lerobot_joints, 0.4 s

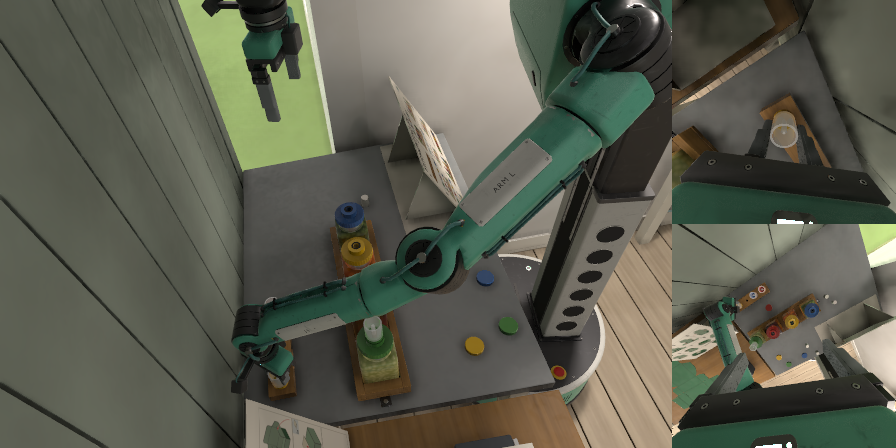R joints 120 -13 -110 57 129 -86 75, 594 187 613, 0 0 -100, -20 -98 0, 110. L joints 52 27 -60 31 63 -66 -121, 702 443 66, 0 1 -100, 86 -51 0, 35. Torso joints 889. Base. Camera 430 874 1062, 11 -65 -75, -99 -2 -13
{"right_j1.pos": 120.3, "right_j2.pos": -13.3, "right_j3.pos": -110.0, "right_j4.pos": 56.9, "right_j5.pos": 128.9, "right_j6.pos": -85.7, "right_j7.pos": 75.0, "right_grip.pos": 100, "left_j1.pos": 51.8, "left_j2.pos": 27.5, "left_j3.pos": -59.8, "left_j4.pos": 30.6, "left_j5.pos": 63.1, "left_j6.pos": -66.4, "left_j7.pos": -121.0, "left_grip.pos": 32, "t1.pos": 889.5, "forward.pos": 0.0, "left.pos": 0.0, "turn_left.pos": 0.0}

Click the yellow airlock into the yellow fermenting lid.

{"right_j1.pos": 120.3, "right_j2.pos": -13.3, "right_j3.pos": -110.0, "right_j4.pos": 56.9, "right_j5.pos": 128.9, "right_j6.pos": -85.6, "right_j7.pos": 75.1, "right_grip.pos": 100, "left_j1.pos": 51.7, "left_j2.pos": 29.1, "left_j3.pos": -59.7, "left_j4.pos": 34.0, "left_j5.pos": 63.0, "left_j6.pos": -67.9, "left_j7.pos": -119.5, "left_grip.pos": 1, "t1.pos": 889.6, "forward.pos": 0.0, "left.pos": 0.0, "turn_left.pos": 0.0}
